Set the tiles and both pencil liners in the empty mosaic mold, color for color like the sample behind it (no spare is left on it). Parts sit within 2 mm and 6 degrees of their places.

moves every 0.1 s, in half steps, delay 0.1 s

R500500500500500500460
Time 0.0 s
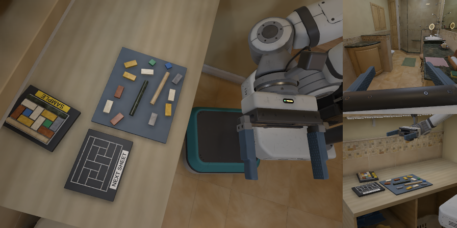C569 R558579251501507400400497499110e637531329

R498504507502502499460
R495512518502504499460
R488522537505510496460
R481536554509514495460
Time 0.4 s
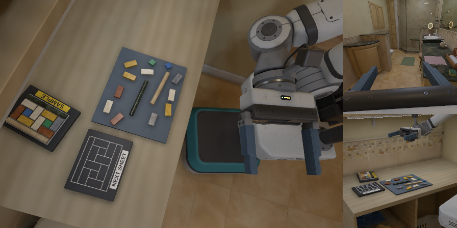C569 R557581254499508400400498501095e638531329

R476548574511520495460
R471558592512524492460
R469562603516528491461
R465562607518528490500
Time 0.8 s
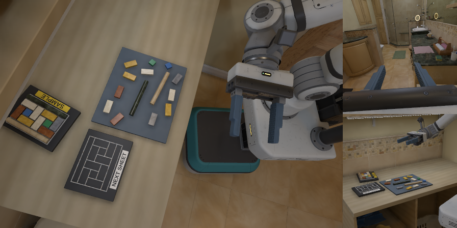C569 R552592271484517403402503517059e640531328

R465564605516528491500
R464570603516528491500
R465574600516528491500
R467576600516526489500
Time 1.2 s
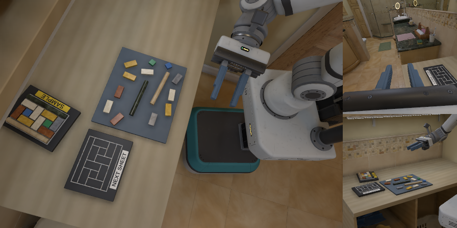C569 R544607294466529411408506538033e636531327

R467578600516526491500
R465580600516526491500
R467580600516526491500
R467580598516526491500
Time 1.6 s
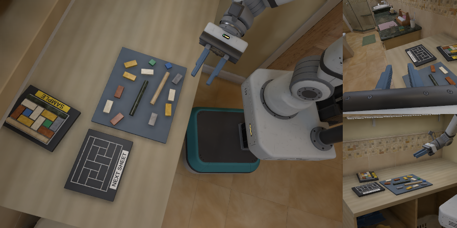C569 R538624316452541423417507555033e625531331

R467582598516528491500
R465582600516528491500
R466580602516526491500
R466578602516526491500
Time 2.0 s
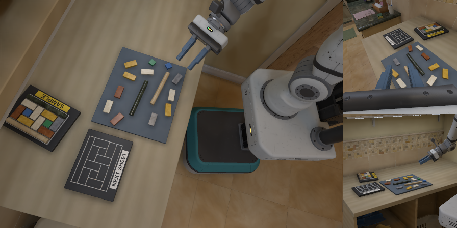C569 R531641337441552438430505571033e612534341

R469572593515524493500
R473560577513522494500
R480546558511516495500
R487532539507512496500
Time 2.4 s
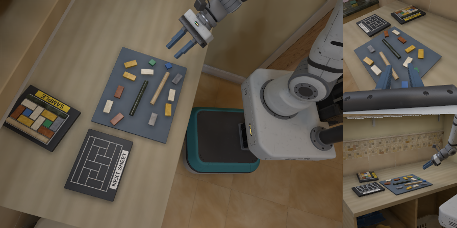C569 R525655356436561454442501582033e602539352

R494518521
R498506507502502499500
hold
hold
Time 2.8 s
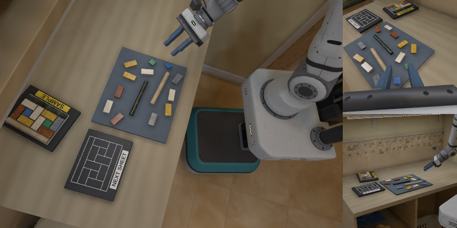C569 R524659360435563457445500584033e599541355

R500502500
R501506498
R505512494500502500500
R510524493
R512534492
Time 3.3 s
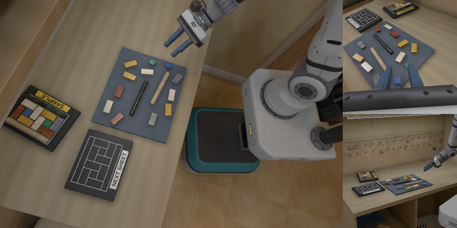C569 R524660359435563458446500584033e598541356

R510538493
R508538493500502500500
R505530496
R502520499
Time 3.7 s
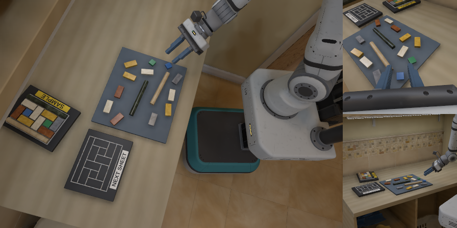C569 R526668357434563458447500585033e593545360

R500510500
hold
hold
R497508497
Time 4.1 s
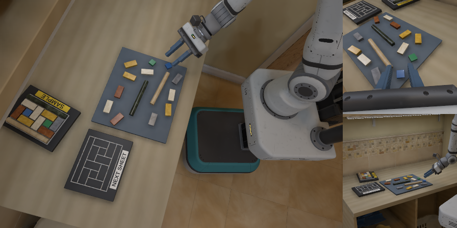C569 R527671357434563459447500585033e591547361

R494520495500502500500
R495528497
R499530498
R500522500
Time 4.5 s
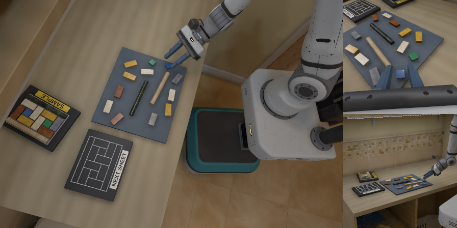C569 R526675357434563459448500585033e588549363

R500516500500500500484
hold
R500502500
hold
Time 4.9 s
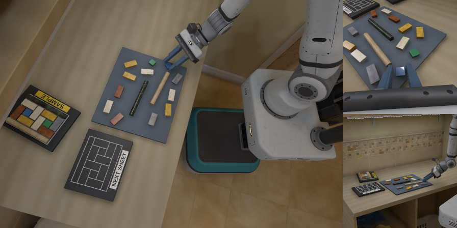C569 R526679357434563459448500585023e585552365

R500498500
R499486496
R495474491500498500496
R483462472500492500500
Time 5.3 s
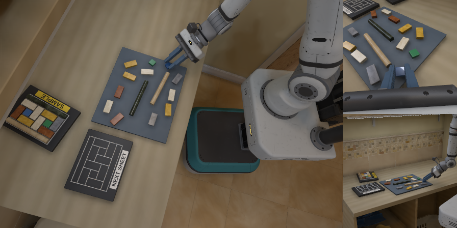C569 R526677356434563459448500585020e585551364

R470454450500486500500
R455454426500480500500
R443460408500476500500
R438470398500474500500
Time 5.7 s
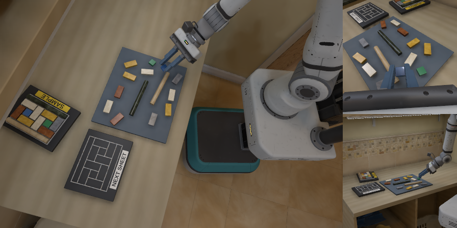C569 R519668346438563453440500580020e588546354

R437478396500474500500
R435484396500472500500
R435488396498472501500
R435494394498472501500
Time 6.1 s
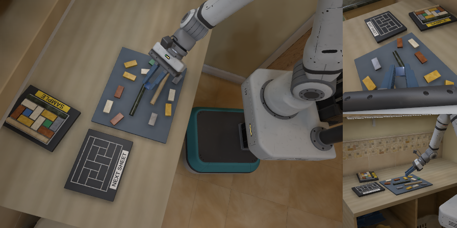C569 R505663324449564442425500566020e582546343

R435498396498472501500
R435502396500474500500
R435506396500474500500
R437512396498474501500
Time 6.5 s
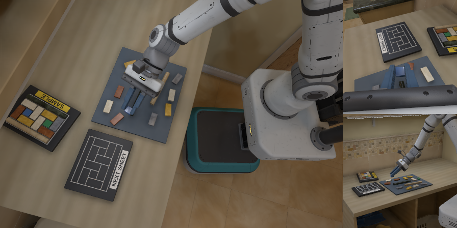C569 R491662301462563433413500549020e572552334

R439518401498474501500
R446524416501478502500
R458528435501482502500
R473528460498488501500
